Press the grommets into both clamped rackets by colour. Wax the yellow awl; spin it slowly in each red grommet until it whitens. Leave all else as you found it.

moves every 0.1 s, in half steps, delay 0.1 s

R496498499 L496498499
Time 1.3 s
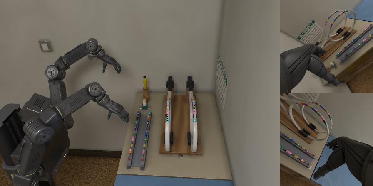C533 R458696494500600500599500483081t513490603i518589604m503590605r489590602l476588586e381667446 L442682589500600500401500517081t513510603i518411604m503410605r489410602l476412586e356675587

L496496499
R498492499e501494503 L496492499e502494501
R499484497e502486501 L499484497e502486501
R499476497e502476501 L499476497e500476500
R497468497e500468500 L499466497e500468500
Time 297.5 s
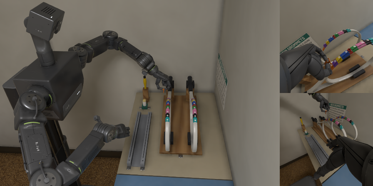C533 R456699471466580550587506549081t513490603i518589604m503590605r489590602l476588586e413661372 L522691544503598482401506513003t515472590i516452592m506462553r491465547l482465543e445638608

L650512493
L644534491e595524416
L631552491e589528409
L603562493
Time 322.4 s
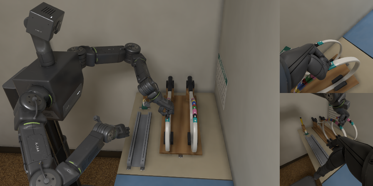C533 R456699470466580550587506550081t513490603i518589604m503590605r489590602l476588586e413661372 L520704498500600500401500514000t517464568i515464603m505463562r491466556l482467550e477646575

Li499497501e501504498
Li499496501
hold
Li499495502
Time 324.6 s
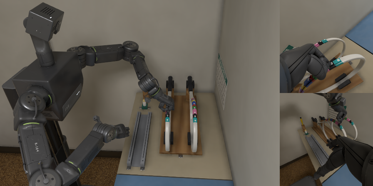C533 R456699470466580550587506550081t513490603i518589604m503590605r489590602l476588586e413661372 L521702504501600500401501514000t517464568i515464603m505463562r491466556l482467550e474645579

Li499496502
L494516504
L495504502i499495502
L495490502i499493502
L496478516i499493502
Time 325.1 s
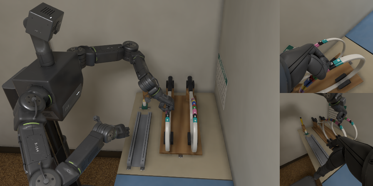C533 R456699470466580550587506550081t513490603i518589604m503590605r489590602l476588586e413661372 L521701504501600500401501514000t517463568i515462604m505463562r491466556l482467550e474644579

L500468530
L501470539i499497501e485474531
L500482540i499500500e483482528
L500498530i500501500
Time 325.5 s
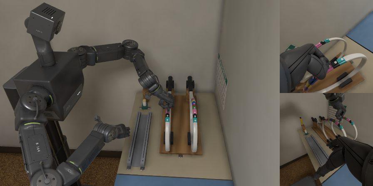C533 R457699471466580550587506550081t513490603i518589604m503590605r489590602l476588586e413661372 L521698508500600500401500514000t517463568i514459605m505463562r491466556l482467550e473643583

L500510517
L500518506
L499522502
L497522501
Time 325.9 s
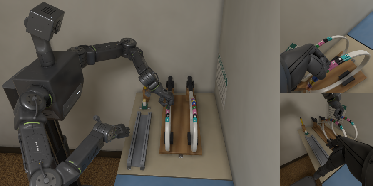C533 R456699471466580550587506550081t513490603i518589604m503590605r489590602l476588586e413661372 L521699511500600500401500514000t517463568i514459605m505463562r491466556l482467550e471642585

L497522503
L495524502
hold
hold
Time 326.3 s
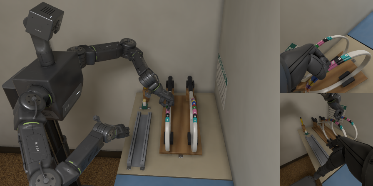C533 R456699471466580550587506550081t513490603i518589604m503590605r489590602l476588586e413661372 L522699511501600500401501514000t517463568i515460604m505463562r491466556l482467550e471642585

hold
L495506502
L495490502i500498501
L496480516
L500472530i500498501
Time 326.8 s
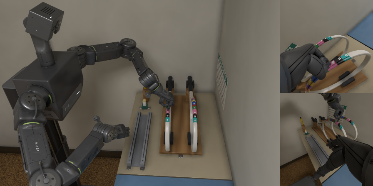C533 R456699470466580550587506550081t513490603i518589604m503590605r489590602l476588586e413661372 L522699511500600500401500514000t517463568i515460605m505463562r491466556l482467550e471642585

L501476539i500499500
L501488539i500501500
L500502530i500501500
L500512517
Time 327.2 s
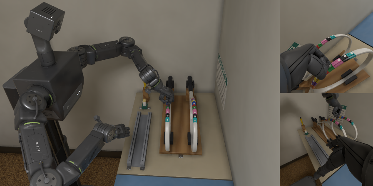C533 R457699471466580550587506549081t513490603i518589604m503590605r489590602l476588586e413661372 L522696515500600500401500514000t517463568i515459605m505463562r491466556l482467550e468641589

L500518506
L499522502
L497522501
L496522501
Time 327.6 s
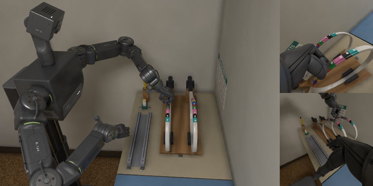C533 R456699471466580550587506549081t513490603i518589604m503590605r489590602l476588586e413661372 L523698518500600500401500514000t517463568i515461604m505463562r491466556l482467550e467641590

L496522501
L496522501
Li499498501
hold
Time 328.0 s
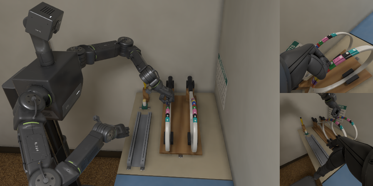C533 R456699471466580550587506550081t513490603i518589604m503590605r489590602l476588586e413661372 L523699518501600499401501514000t517463568i515462604m505463562r491466556l482467550e467642590

Li499497501
Li499496501
L493518502i499495502
L494504500i499496501e503496497
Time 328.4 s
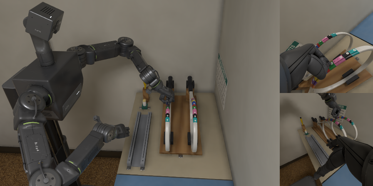C533 R456699471466580550587506550081t513490603i518589604m503590605r489590602l476588586e413661372 L523699518501600499401501514000t517463568i515462604m505463562r491466556l482467550e467642590

L495490502e502488501
L497480509i499495502
L499474519i499496501
L499478525
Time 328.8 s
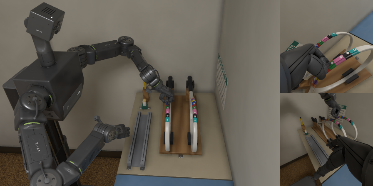C533 R457699471466580550587506549081t513490603i518589604m503590605r489590602l476588586e413661372 L523698518500600500401500514000t517463568i515461604m505463562r491466556l482467550e467641590

L499492527i500499500
L498506518
L498514510i500499500
L501520504i500499500
